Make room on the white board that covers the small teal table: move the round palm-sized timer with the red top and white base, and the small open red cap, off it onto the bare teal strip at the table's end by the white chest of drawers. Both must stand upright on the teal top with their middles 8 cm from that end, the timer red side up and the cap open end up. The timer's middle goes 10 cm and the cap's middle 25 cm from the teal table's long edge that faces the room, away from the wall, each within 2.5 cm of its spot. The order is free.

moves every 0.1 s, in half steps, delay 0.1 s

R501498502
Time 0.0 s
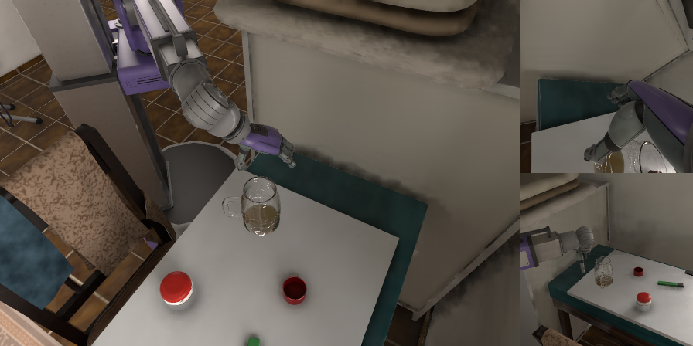C550 R493648382500600500597500525093t515490622i521603619m504605623r487605619l472601598e457599394

R500486500500508500500t500504500i500497501m500496500r500496500l500498501
R500464500500522500500t500505500i500496501m500495500r500495500l500497502
R498450494500532500500i500496501m500495500
R495448489500536500500t500504500m500495500r500496500
R492450477500538500500t500504500m500495500r500496500l500497501
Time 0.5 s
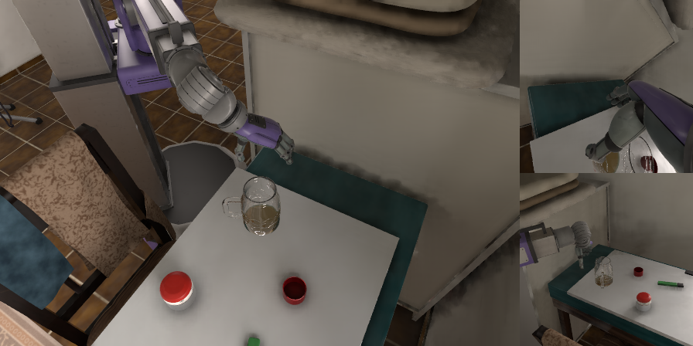C550 R492639380500600501600500504089t515496622i521599620m504599623r488600620l472599600e455591398

R490456465500538500500l500497502
R486468456500538500500i500499501
R483476451498538501500i500496501l501500500
R482484447498538501500i500497501l501500500
R482492447498538501500
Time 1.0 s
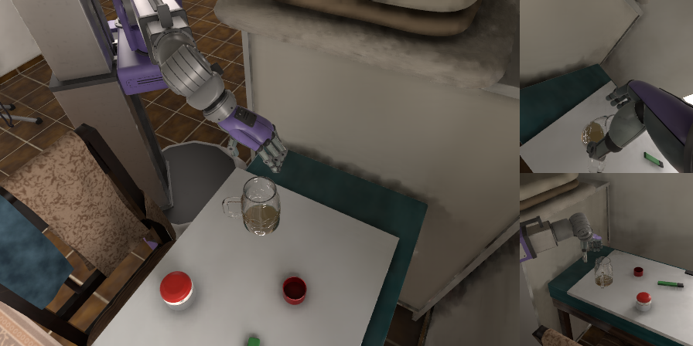C550 R488631368500600501595500469082t515499622i521596621m504596623r488597620l472596601e451585396

R482496447498538501500
R482498447497538499500
R478498444497536499500
R473500442498534501500
R462500431498524501500
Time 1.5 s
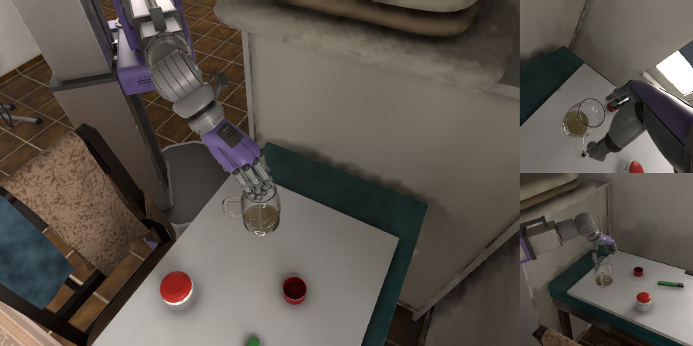C550 R482630353500600500579500438082t515499622i521596621m504596623r488597620l472596601e449584390

R452500418498510501500
R439500408
R431500410
R424500417
R420500423
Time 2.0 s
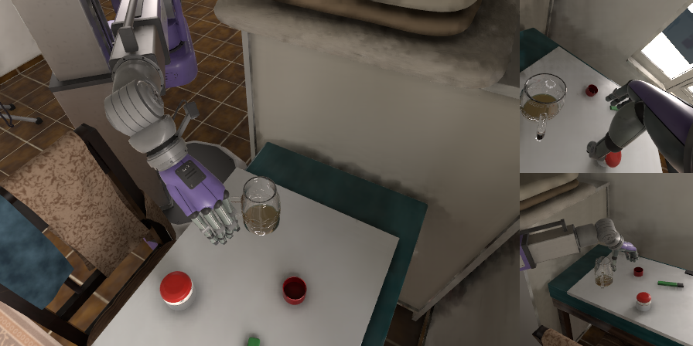C550 R467631332500600500576500435082t515499622i521596621m504596623r488597620l472596601e440584374

R419512428
R424528434
R439548450
R460564467
R480564484
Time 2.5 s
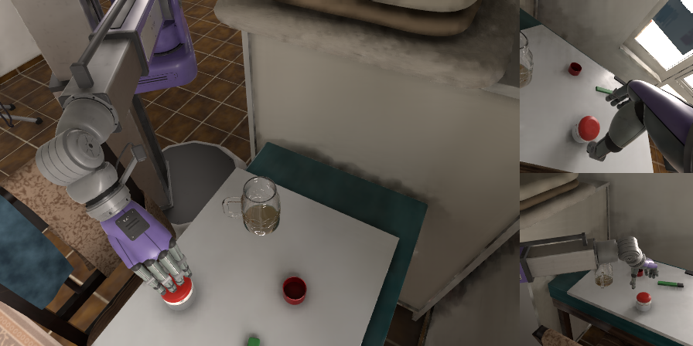C550 R447641315501600500576500435082t515499622i521596621m504596623r488597620l472596601e422592355

R493552494
R501532502
R502512504
hold
hold
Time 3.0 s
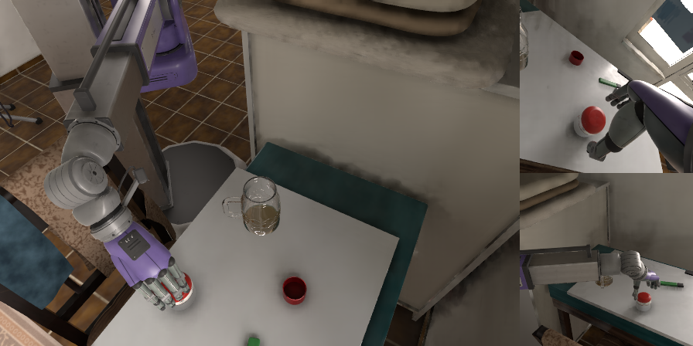C550 R446649314500600500576500435082t515499622i521596621m504596623r488597620l472596601e421599354

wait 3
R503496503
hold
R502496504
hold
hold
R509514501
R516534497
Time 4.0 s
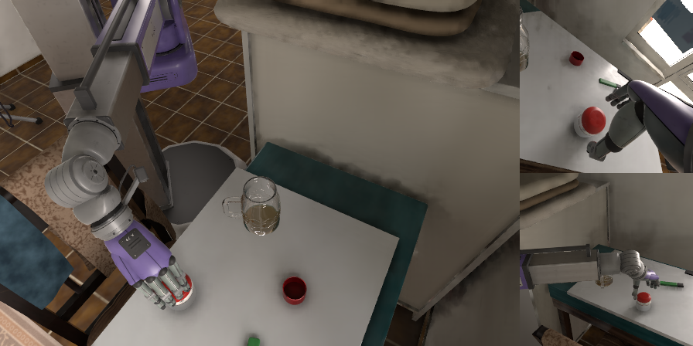C550 R446649314500600500576500435082t515499622i521596621m504596623r488597620l472596601e422600354

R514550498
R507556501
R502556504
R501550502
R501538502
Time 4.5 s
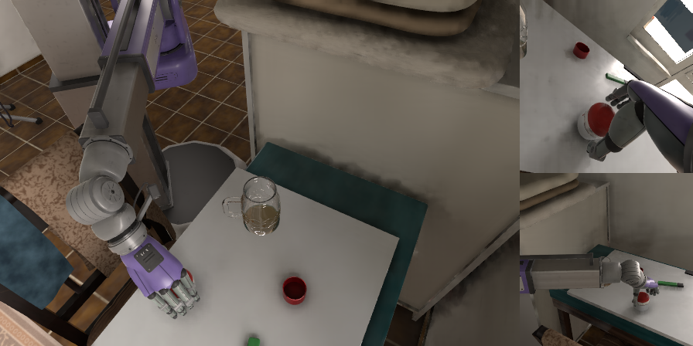C550 R449661313500600500576500435082t515499622i521596621m504596623r488597620l472596601e423610354

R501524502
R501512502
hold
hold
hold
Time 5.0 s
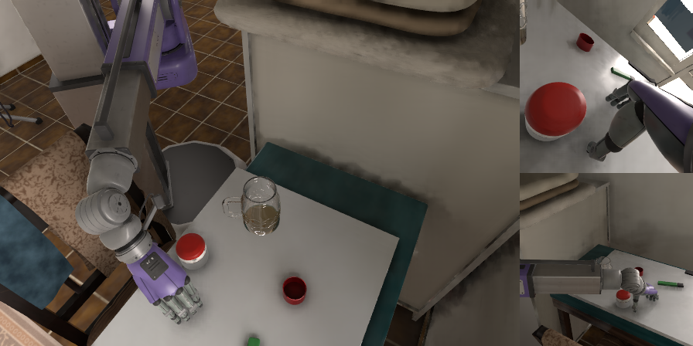C550 R449668313500600500576500435082t515499622i521596621m504596623r488597620l472596601e423616354

R501476502
R501452502
R502436504
R501434508
R504448520
